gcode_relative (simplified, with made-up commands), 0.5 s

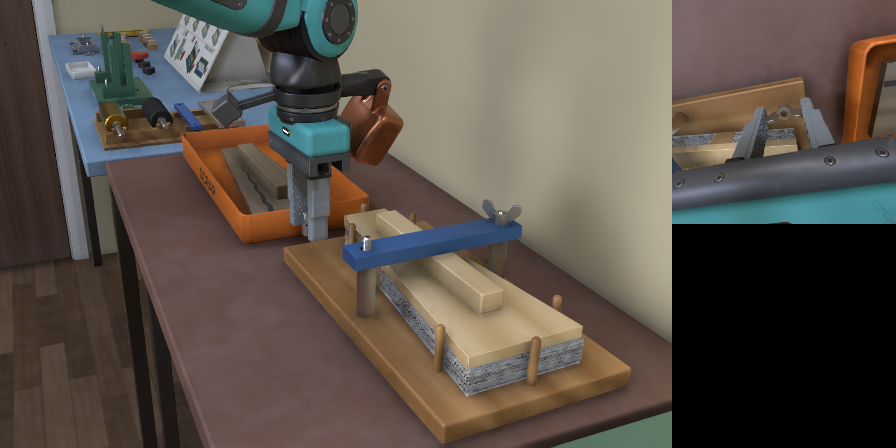R 581 329 59, 0 0 -100, -16 99 0, 39. Camera 389 -408 389, 27 88 -40, 96 -29 0

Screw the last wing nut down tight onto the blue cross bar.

G91 G1 X6.7 Y-56.0 Z64.1 A0.0 B-0.1 C23.2 S28.7
